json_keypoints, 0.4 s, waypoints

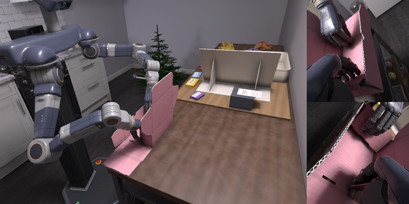R 455 -238 19, 19 -7 -98, 43 90 2, 0, tips 16 38 124, 21 50 125, 4 51 123, -13 50 121, -27 51 109. L 469 -37 46, 11 -1 -99, 5 100 -1, 57, tips 15 -11 124, 21 -82 125, 4 -84 125, -13 -84 122, -28 -85 109. Base. Camera 640 -878 587, -16 86 -49, 99 14 -8
{"right": {"points": [431.9, -229.4, 136.1, 450.2, -246.6, 18.4, 458.9, -228.5, 18.8], "thumb": [15.9, 37.7, 124.0], "index": [21.4, 50.0, 125.1], "middle": [4.2, 51.0, 123.1], "ring": [-12.7, 49.7, 120.7], "little": [-27.2, 51.2, 108.9]}, "left": {"points": [456.3, -35.6, 165.5, 471.1, 1.2, 45.9, 467.5, -75.5, 46.5], "thumb": [14.9, -11.0, 124.4], "index": [20.9, -82.2, 125.5], "middle": [4.0, -83.5, 125.1], "ring": [-13.1, -84.1, 122.1], "little": [-27.7, -85.2, 108.7]}, "base": [0.0, 0.0, 0.000]}

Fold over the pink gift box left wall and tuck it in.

{"right": {"points": [432.8, -229.7, 119.9, 449.2, -248.0, 2.0, 457.7, -229.9, 2.1], "thumb": [16.9, 58.0, 116.1], "index": [20.3, 39.7, 120.4], "middle": [4.3, 50.0, 122.6], "ring": [-12.2, 48.8, 120.5], "little": [-27.3, 51.2, 108.9]}, "left": {"points": [427.9, -42.8, 166.4, 429.7, 2.0, 48.7, 447.8, -72.4, 45.6], "thumb": [14.9, -11.2, 124.4], "index": [20.9, -82.0, 125.5], "middle": [4.1, -82.9, 125.3], "ring": [-12.1, -82.7, 121.1], "little": [-27.7, -85.3, 108.7]}, "base": [0.0, 0.1, 0.000]}
